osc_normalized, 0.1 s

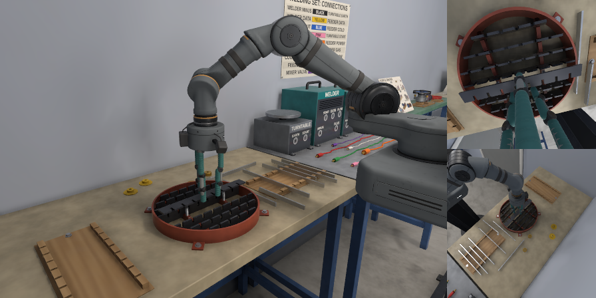R 494 330 68, 1 -1 -100, 50 -87 1, 44. Base. Camera -124 810 440, 72 -63 -30, -66 -75 -1

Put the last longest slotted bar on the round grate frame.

[0.000, 0.000, -0.003, 0.000, 0.000, 0.000, 0.14, 0.000, 0.000, 0.000]
